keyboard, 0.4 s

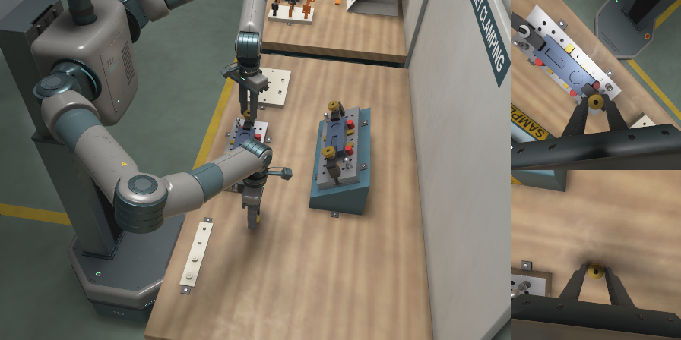R 5 1065 826, -1 100 0, -18 0 -98, 45. L -14 980 1207, 0 100 0, -68 0 73, 35. Base. Camera 1936, 1 72 69, 100 -1 0

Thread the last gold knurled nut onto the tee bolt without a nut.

R> x20 L> x10
